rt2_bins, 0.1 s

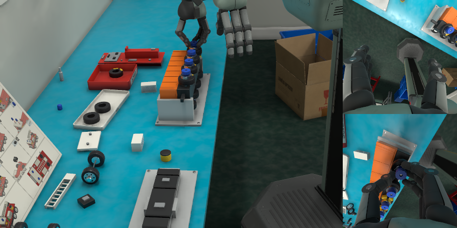R 405 -176 157, 1 0 -100, -100 -7 -1, 22, tips 0 -18 144, 23 12 144, 0 22 147, -23 11 145. L 421 243 318, 0 0 -100, 0 -100 0, 126, tips 0 76 145, 23 -74 147, 0 -74 147, -23 -74 147. Base. Camera 826 1428 808, -17 -86 -49, -97 24 -7

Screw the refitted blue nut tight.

0 127 128 128 130 129 86 241 128 128 128 128 129 128 128 128 128 128 128 128 128 128 128 128 128 128 0 128 128 128 128 128 128 128 128 128 128 128 128 128 128 128
